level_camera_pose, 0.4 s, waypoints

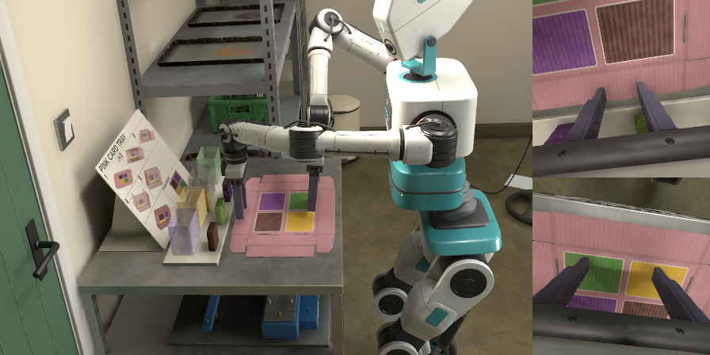R 69 961 1697, -10 99 0, -10 -1 -100, 103. L -144 979 1682, 0 100 0, -9 0 -100, 51. Base. Camera 1003, -3 46 89, 100 7 0
R517740674490599500490499400103 L464745670500600500491500400051 B500500500

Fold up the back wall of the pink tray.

R517741674 L464748670500600500491500400051
